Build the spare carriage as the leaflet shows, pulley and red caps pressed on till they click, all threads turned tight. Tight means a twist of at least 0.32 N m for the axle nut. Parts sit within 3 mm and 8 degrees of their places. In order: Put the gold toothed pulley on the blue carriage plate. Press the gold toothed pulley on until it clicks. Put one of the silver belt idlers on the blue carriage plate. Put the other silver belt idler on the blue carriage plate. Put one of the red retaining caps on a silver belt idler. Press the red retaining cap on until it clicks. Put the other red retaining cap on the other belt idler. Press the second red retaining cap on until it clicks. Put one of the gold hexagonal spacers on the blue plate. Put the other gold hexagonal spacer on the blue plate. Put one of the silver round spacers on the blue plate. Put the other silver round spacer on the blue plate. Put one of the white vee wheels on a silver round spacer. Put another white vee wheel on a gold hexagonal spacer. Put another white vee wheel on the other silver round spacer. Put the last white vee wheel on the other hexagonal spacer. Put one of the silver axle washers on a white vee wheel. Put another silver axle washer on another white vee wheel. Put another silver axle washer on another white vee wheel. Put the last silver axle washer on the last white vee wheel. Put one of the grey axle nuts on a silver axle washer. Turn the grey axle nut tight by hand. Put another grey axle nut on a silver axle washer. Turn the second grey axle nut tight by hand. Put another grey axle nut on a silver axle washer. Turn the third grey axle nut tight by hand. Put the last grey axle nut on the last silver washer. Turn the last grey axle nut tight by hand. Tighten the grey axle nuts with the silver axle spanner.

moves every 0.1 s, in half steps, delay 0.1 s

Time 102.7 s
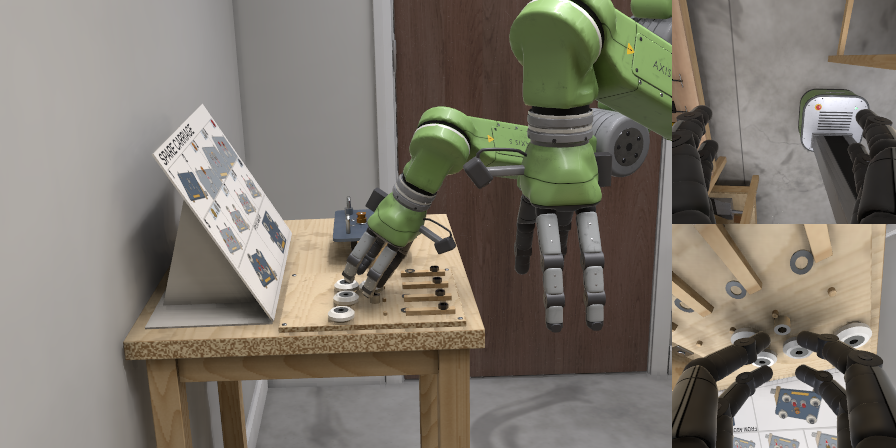C518 R506621555455587523455500411023t518480647i518520647m482519646r482481647e601578576 L550586450500600500501500600126t518574647i518426647m482426647r482574647e614550484

hold
hold
hold
R502498504
hold
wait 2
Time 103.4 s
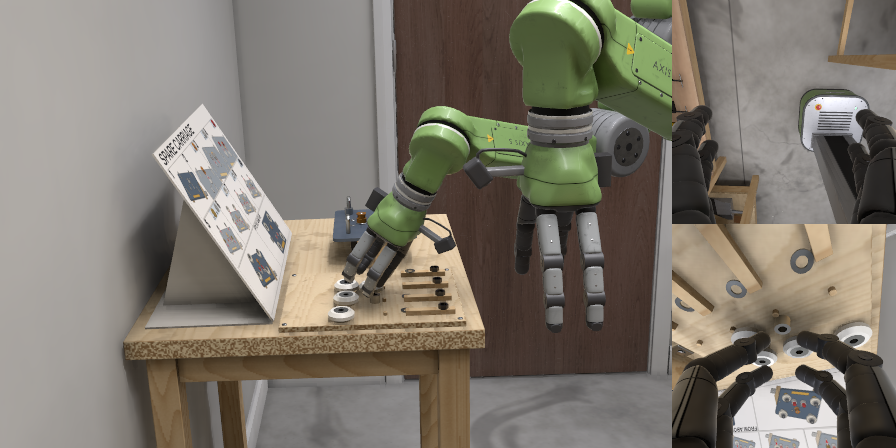C518 R505621555455587523455500411023t518480647i518520647m482519646r482481647e601578576 L550586450500600500501500600126t518574647i518426647m482426647r482574647e614550484

R502502502
R502506502
R502510502
R502510502
R502510502
R502510502
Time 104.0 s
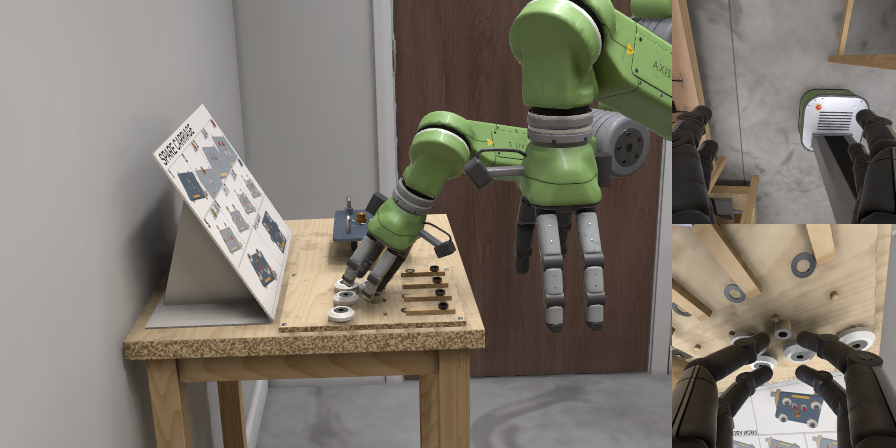C518 R505623555455587523455500411023t518480647i518520647m482519646r482481647e602578576 L550586450500600500501500600126t518574647i518426647m482426647r482574647e614550484

R502508502
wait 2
Rm500501500
hold
Rt500505500i500495500m500496500r500505500
hold
Rt500505500i500495500r500505500
